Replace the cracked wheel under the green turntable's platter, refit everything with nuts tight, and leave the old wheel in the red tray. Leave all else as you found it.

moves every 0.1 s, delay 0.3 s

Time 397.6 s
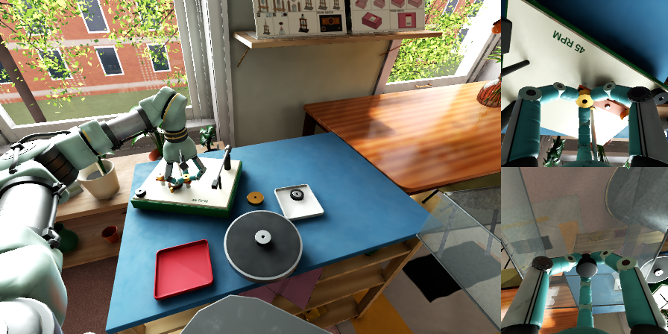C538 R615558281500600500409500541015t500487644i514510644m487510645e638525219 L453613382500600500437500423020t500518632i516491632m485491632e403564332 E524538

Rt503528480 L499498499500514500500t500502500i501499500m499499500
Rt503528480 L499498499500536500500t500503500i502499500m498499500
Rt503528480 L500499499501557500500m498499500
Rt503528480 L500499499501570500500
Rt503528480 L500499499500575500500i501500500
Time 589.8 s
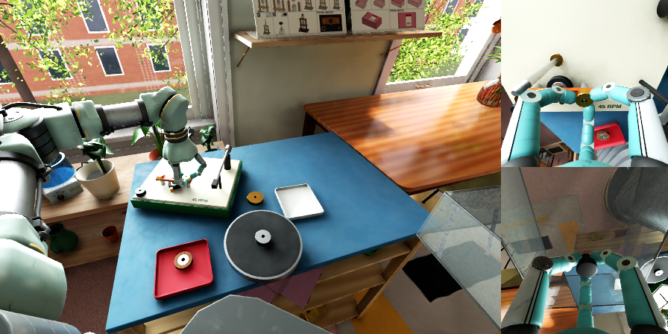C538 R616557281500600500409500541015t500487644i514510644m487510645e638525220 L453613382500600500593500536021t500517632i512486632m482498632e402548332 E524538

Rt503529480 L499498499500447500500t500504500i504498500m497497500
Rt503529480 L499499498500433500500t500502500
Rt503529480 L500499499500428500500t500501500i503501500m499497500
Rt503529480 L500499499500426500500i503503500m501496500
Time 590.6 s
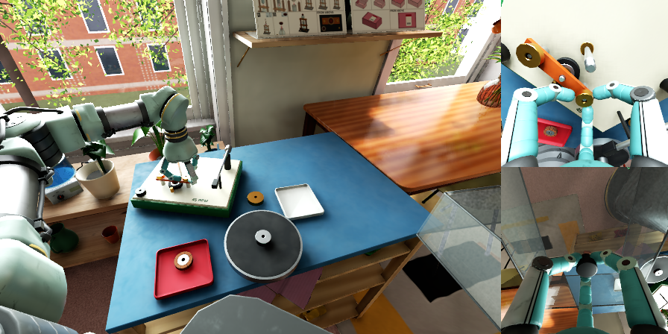C538 R616557281500600500409500541015t500487644i514510644m487510645e638524220 L453613382500600500520500598029t500522632i518487632m479492632e402551332 E524538

Rt503529480 L499498499500522500500m505502500
Rt503529480 L499499499500547500500t500501500i499501500m501500500
Rt503529480 L500499498500558500500t500495496i492505494m509504494
Rt503529480 L500499498500562500500t500490493i486508489m515507488
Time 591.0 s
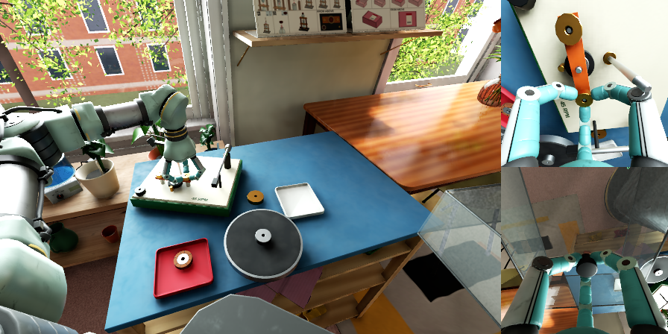C538 R616556281500600500409500541015t500487644i514510644m487510645e638524220 L453612382500600500481500598023t500519633i517490633m483491633e402550332 E524538

Rt503529480 L499498499500563500500m515507489
Rt503529480 L499498499500564499500t500491495i487511490m517505489
Rt503529480 L499498499500554499500t500489494i486515488m520504487
Rt503529480 L499498499501537499500t500487492i486518486m523503485
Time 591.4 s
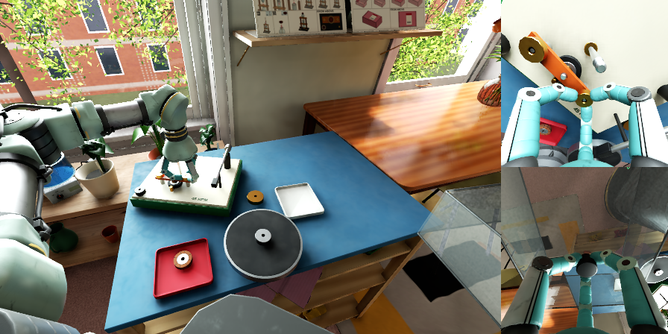C538 R616556281500600500409500541015t500487644i514510644m487510645e638524220 L453612382500600500545500589021t500518631i514487632m482495632e403548332 E524538

Rt503529480 L499498499t500486491i486520485m523502485
Rt503529480 Li487522484m523500485
Rt503529480 L499498500500503500500i488523484
Rt503529480 Lm524498485
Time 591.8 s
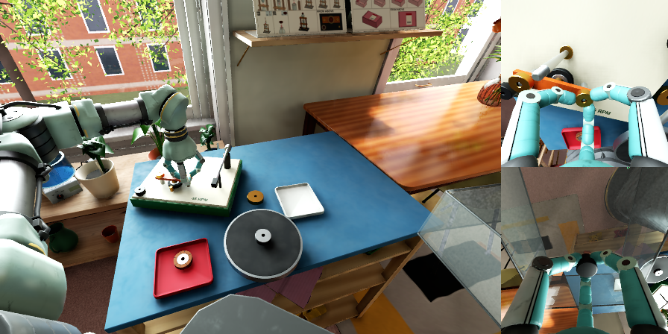C538 R615556281500600500409500541015t500487644i514510644m487510645e638524220 L453612382500600500579500561021t500518632i512484632m483498631e402547332 E524538

Rt503529480
Rt503529480 Li488525483m524497485
Rt503529480 L498498500500508500500
Rt503529480 L498498500500522500500i488526482m525496485
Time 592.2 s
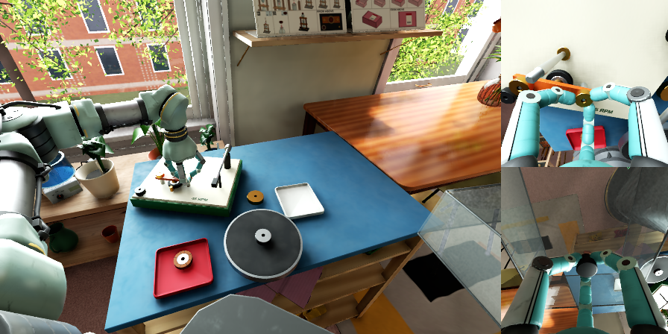C538 R616556281500600500409500541015t500487644i514510644m487510645e638524220 L453612382500600500582500558020t500517632i512484632m483499631e402547332 E524538

Rt503529480 L499498500500527500500
Rt503529480 L499498500501523500500i489525483m525494485
Rt503529480
Rt503529480 Li490527483m525492486
Rt503529480
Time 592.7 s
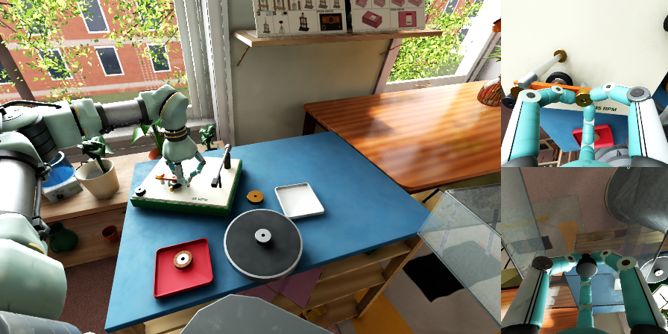C538 R616556281500600500409500541015t500487644i514510644m487510645e638524220 L453612382500600499591500542020t500517632i513485632m483499631e403547332 E524538

Rt503529480 Li490528482m525491486
Rt503529480
Rt503529480 L498498501500500500500t500493495i492515491m514497493
Rt503529480 L498498501500497500500t500501500i499500500m500501500
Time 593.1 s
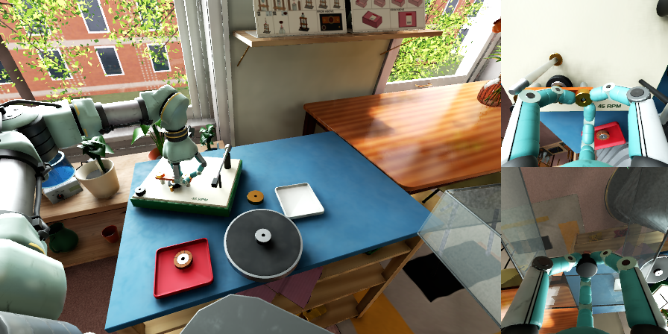C538 R616556281500600500409500541015t500487644i514510644m487510645e638524220 L453612382500600500593500535020t500517632i513485632m483499631e403547332 E524538

Rt503529480 L498497501500488499500t500502500i501499500m499499500
Rt503529480 L499497500500474499500t500503500i503498500m498498500
Rt503529480 L499491499500470500500t500501500i502500500m500499500
Rt503529480 L500480498500476500500t500501500i502499500m499499499
Rt503529480 L507467492500488500500t500509500i510498500m491491500
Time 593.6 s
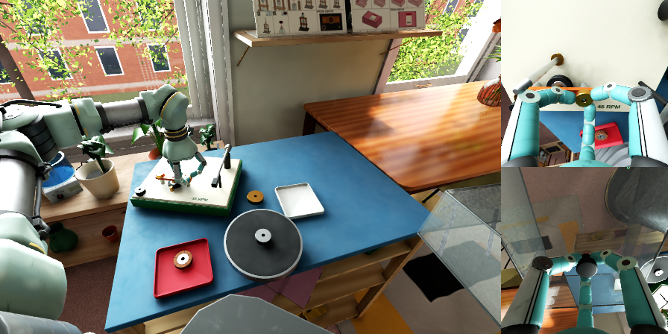C538 R616556281500600500409500541015t500487644i514510644m487510645e638524220 L453612382500600500591500541023t500519632i513484632m481499632e403547332 E524538

Rt503529480 L519456483501498500500t500512501i512499501m490488501
Rt503529480 L532458470500504500500m493489501
Rt503529480 L545468460500507500500t500504500i505501500
Rt503529480 L553482452500508500500i503501500m500497500
